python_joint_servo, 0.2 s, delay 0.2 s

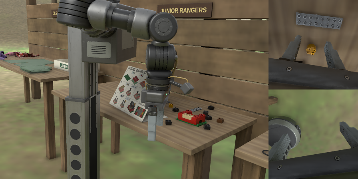R joints 117 79 -126 97 -79 4 108, 396 -594 253, 0 0 -100, 0 -100 0, 110. L joints 72 85 -116 118 -50 -20 74, 265 511 87, 0 0 -100, 67 74 0, 52. Torso joints 805. Base. Camera 516 -1319 541, -25 94 -23, 97 26 3
right.servo_j([2.038, 1.371, -2.205, 1.698, -1.387, 0.069, 1.879])
right.gripper.move(0.110)
left.servo_j([1.256, 1.478, -2.022, 2.056, -0.875, -0.353, 1.285])
left.gripper.move(0.052)
torso.move(0.805)
base.move(0.000, 0.000, 0.000)

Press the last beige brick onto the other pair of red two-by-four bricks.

right.servo_j([2.037, 1.369, -2.205, 1.697, -1.387, 0.069, 1.880])
left.servo_j([1.185, 1.677, -2.025, 1.874, -0.752, -0.186, 0.888])
